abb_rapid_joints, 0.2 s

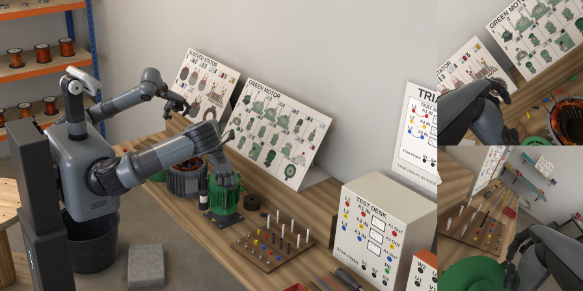R joints 110 53 -107 112 103 -100 169, 518 -169 185, -1 0 -100, -13 -99 0, 0, tips 16 34 107, 25 55 109, 6 45 63, -14 43 56. L joints 34 62 -12 128 53 -100 52, 546 260 289, 0 0 -100, -99 -11 0, 28, tips 17 -16 108, 27 -78 109, 6 -44 75, -13 -40 66. Torso joints 611. Base. Camera -403 -1595 1292, 46 74 -48, 85 -53 0
T_ROB_R: MoveAbsJ [110.0,52.5,-106.8,111.5,102.5,-99.8,169.3], vmax, fine, tool0;
T_ROB_R: g_MoveTo 0.0;
T_ROB_R: Set_thumb [15.6,34.4,107.4];
T_ROB_R: Set_index [24.6,54.5,108.8];
T_ROB_R: Set_middle [5.6,45.1,63.2];
T_ROB_R: Set_ring [-13.5,42.7,56.4];
T_ROB_L: MoveAbsJ [34.3,61.6,-12.3,127.7,52.8,-100.3,52.0], vmax, fine, tool0;
T_ROB_L: g_MoveTo 28.4;
T_ROB_L: Set_thumb [16.9,-15.7,107.7];
T_ROB_L: Set_index [26.8,-77.5,109.4];
T_ROB_L: Set_middle [5.6,-43.7,74.6];
T_ROB_L: Set_ring [-13.1,-40.5,66.3];
Set_torso [610.5];
Set_base [0.0,0.0,0.0];

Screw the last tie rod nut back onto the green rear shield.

T_ROB_R: MoveAbsJ [112.0,51.9,-109.0,111.5,103.6,-98.2,168.1], vmax, fine, tool0;
T_ROB_R: g_MoveTo 0.8;
T_ROB_R: Set_thumb [15.6,32.4,107.4];
T_ROB_R: Set_index [24.6,55.5,108.7];
T_ROB_R: Set_middle [5.6,45.1,63.1];
T_ROB_R: Set_ring [-13.4,42.7,56.3];
T_ROB_L: MoveAbsJ [34.4,61.6,-12.4,127.6,52.9,-100.4,52.0], vmax, fine, tool0;
T_ROB_L: g_MoveTo 28.6;
T_ROB_L: Set_thumb [17.0,-15.7,107.7];
T_ROB_L: Set_index [26.9,-77.9,109.3];
T_ROB_L: Set_middle [5.6,-43.9,74.4];
T_ROB_L: Set_ring [-13.3,-40.6,66.0];
